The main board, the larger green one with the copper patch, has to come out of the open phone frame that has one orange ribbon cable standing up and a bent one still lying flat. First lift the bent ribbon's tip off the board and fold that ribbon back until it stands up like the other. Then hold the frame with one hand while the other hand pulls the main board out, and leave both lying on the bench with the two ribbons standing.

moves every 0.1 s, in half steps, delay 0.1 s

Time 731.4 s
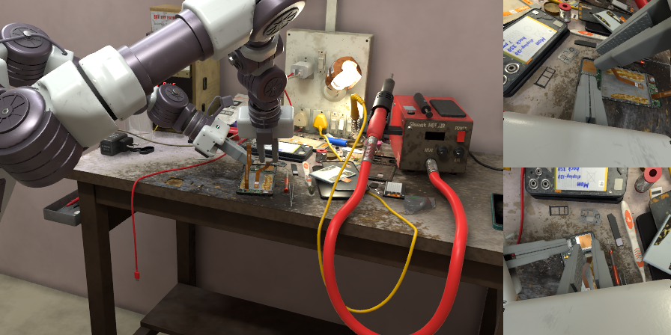C522 R513612539510589544599494489017e503516453 L507615541584554491489500401000e390554530

R499502498501502502500
R499508496502500510500
R498510494500500513494
hold
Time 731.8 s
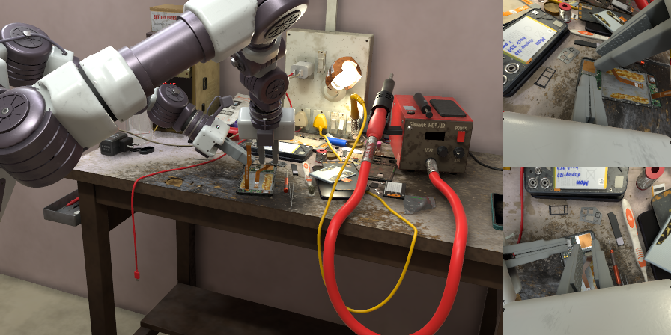C522 R513613539506589545599499489015e505518452 L507615541584554491489500401000e390554530

R500502500501500502500
R502500499500500500497
hold
hold
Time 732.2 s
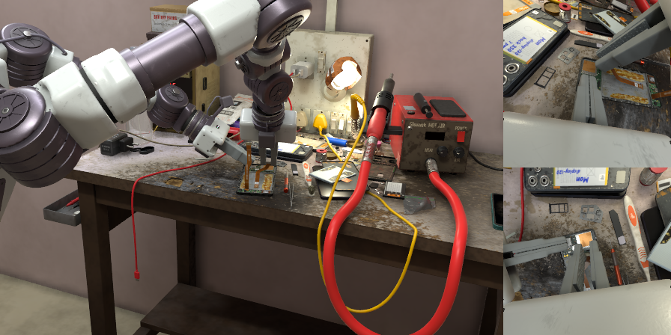C522 R512613539505589545599500489011e505518451 L507615541584554491489500401000e390554530

R501496497
R500490496
R500480489
R500470483
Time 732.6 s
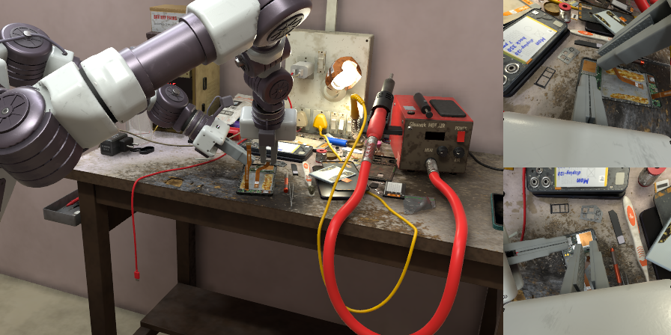C522 R512611538505589545599500489011e505517450 L507615541584554491489500401000e390554530

R499464475
R496464467
R496466461
R496470456
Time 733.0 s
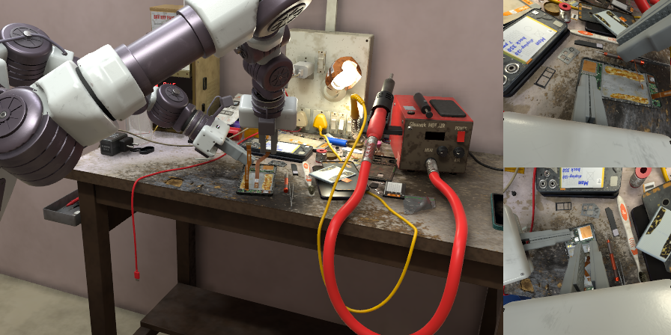C522 R512603533505589545599500489011e505513443 L507615541584554491489500401000e390554530

R495476453
R494482451
R494488449
R494494449
